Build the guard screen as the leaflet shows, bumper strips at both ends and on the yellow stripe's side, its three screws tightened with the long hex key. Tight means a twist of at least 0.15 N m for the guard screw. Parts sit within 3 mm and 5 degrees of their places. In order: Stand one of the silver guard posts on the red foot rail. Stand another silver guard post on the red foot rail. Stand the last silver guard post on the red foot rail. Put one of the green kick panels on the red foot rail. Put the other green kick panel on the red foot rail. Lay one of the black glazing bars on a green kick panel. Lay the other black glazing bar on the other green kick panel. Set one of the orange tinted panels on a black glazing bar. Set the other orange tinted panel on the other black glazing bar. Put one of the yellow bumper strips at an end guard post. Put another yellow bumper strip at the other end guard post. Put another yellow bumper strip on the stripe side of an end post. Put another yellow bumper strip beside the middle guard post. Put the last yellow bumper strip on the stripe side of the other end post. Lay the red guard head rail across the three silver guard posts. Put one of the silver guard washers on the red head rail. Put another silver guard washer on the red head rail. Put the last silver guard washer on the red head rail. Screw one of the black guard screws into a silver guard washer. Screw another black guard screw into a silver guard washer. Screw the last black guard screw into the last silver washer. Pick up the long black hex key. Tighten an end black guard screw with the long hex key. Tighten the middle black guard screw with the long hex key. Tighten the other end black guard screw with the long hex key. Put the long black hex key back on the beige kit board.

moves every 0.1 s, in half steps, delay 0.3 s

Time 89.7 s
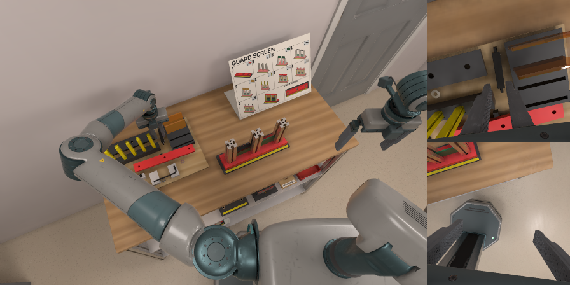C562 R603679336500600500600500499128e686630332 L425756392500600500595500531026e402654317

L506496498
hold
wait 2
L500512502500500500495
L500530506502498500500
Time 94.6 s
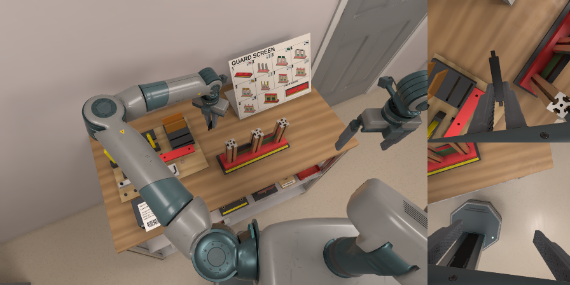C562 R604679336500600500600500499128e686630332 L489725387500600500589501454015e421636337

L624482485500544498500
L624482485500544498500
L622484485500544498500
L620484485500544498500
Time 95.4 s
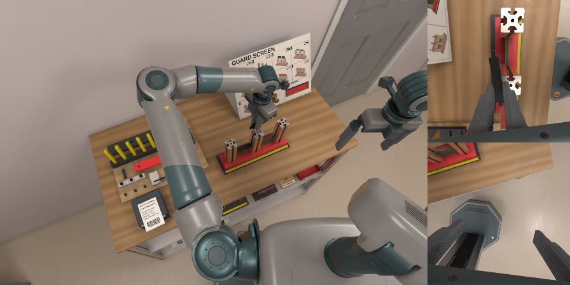C562 R604679336500600500600500499128e686630332 L534720382500600500550500414015e452632356

L504510498
hold
hold
hold
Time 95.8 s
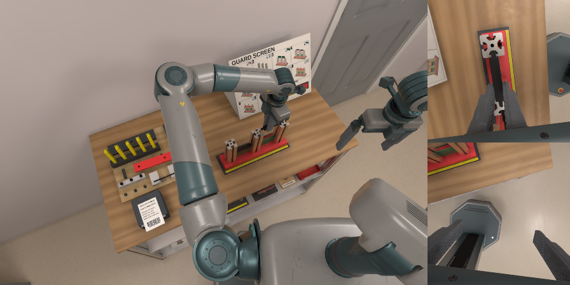C562 R604679336500600500600500499128e686630332 L543722381500600500541500409015e463633360

hold
hold
L496498498
L494498496
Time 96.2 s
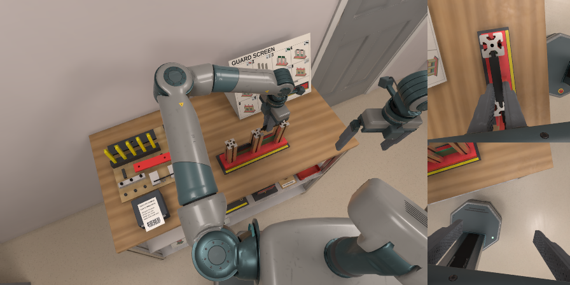C562 R604679336500600500600500499128e686630332 L543722381500600500541500409015e463633360

hold
hold
hold
L496500498496500510500
L492502496494500518500
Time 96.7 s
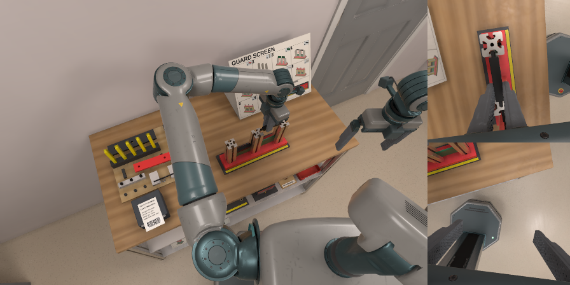C562 R604679336500600500600500499128e686630332 L543722381500600500541500409015e463633360

L494504496492500520500
L496506496494500514500
L498506496
hold
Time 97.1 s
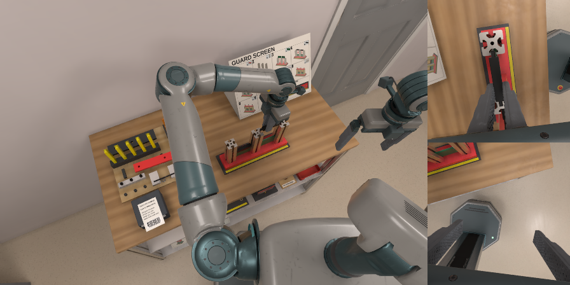C562 R604679336500600500600500499128e686630332 L542723381496600498541500409015e466633361

L500500500
L504500500502500498500
L504504500506500490500
L500510498510500482500
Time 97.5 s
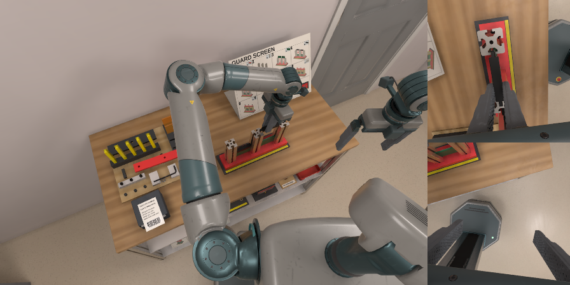C562 R604679336500600500600500499128e686630332 L542724380489599495541500409015e470633362

L496512498508500480500
L494510496506500486500
L496510496
L498510496
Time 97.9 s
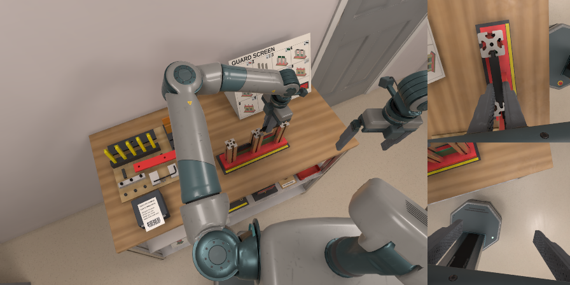C562 R604679336500600500600500499128e686630332 L543725381494600498541501409015e467634361

hold
hold
hold
hold
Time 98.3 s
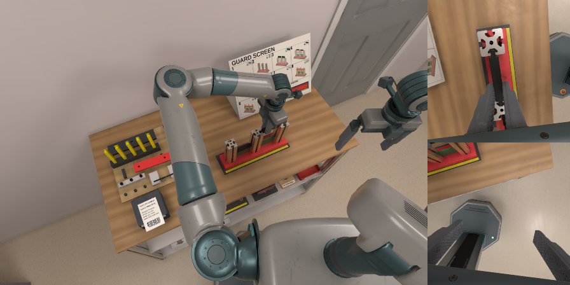C562 R604679336500600500600500499128e686630332 L542727380500600501541500409015e463636361

hold
L498510498
L498524498
L498548498
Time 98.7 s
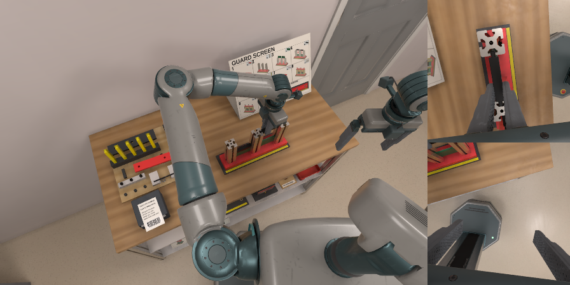C562 R604679336500600500600500499128e686630332 L542728380500600500541500409015e463636361

L498566498
L498578498e510546510
L498578498
L498560498
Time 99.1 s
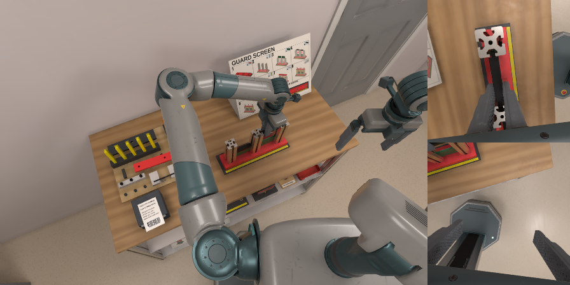C562 R604679336500600500600500499128e686630332 L542733381500600500541500409015e463639361

L498540496
L498522496
L498514498
hold
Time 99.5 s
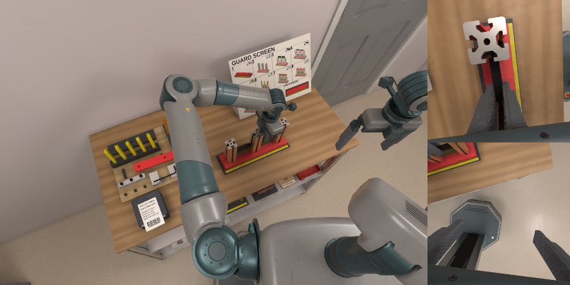C562 R604679336500600500600500499128e686630332 L542746381500600500541500409015e465647363

hold
hold
L496500498500500500511
hold
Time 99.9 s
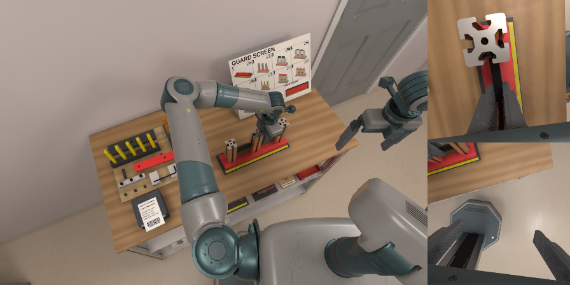C562 R604679336500600500600500499128e686630332 L542749381500600501541500409015e465649363

L498500498
hold
L500490496
L498474498
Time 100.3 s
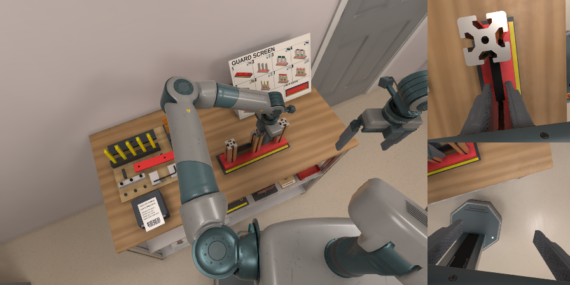C562 R604679336500600500600500499128e686630332 L542749381500600500541500409026e465649363

L498444498
L498412498
L498386498e492432488
L496374498e490424484
L476382502e476432478
